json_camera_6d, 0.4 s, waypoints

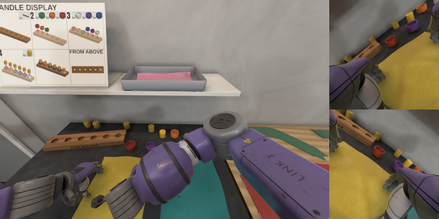R -102 308 454, 0 82 58, 4 -58 82, 73, tips 15 3 124, 21 90 126, 4 91 125, -12 91 121. L -293 303 459, 0 82 57, -4 57 -82, 73, tips 15 -3 124, 21 -90 125, 4 -91 125, -13 -91 122. Base. Head 0 35. Camera 536, 0 -82 -57
{"right": {"position": [-0.102, 0.308, 0.454], "rotation": [-0.999, -0.021, 0.034, 0.040, -0.576, 0.817], "gripper": 0.073, "thumb": [0.015, 0.003, 0.124], "index": [0.021, 0.090, 0.126], "middle": [0.004, 0.091, 0.125], "ring": [-0.012, 0.091, 0.121]}, "left": {"position": [-0.293, 0.303, 0.459], "rotation": [0.999, 0.024, -0.031, -0.039, 0.571, -0.820], "gripper": 0.073, "thumb": [0.015, -0.003, 0.124], "index": [0.021, -0.090, 0.125], "middle": [0.004, -0.091, 0.125], "ring": [-0.013, -0.091, 0.122]}, "base": [0.000, 0.000, 0.000], "head": [0.001, 0.612]}

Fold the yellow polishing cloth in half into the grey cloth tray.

{"right": {"position": [-0.102, 0.316, 0.459], "rotation": [-0.999, -0.022, 0.034, 0.040, -0.576, 0.816], "gripper": 0.073, "thumb": [0.015, 0.003, 0.124], "index": [0.021, 0.091, 0.126], "middle": [0.004, 0.091, 0.125], "ring": [-0.012, 0.091, 0.121]}, "left": {"position": [-0.292, 0.312, 0.465], "rotation": [0.999, 0.024, -0.031, -0.039, 0.571, -0.820], "gripper": 0.073, "thumb": [0.015, -0.003, 0.124], "index": [0.021, -0.090, 0.125], "middle": [0.004, -0.091, 0.125], "ring": [-0.013, -0.092, 0.122]}, "base": [0.000, 0.000, 0.000], "head": [0.001, 0.612]}
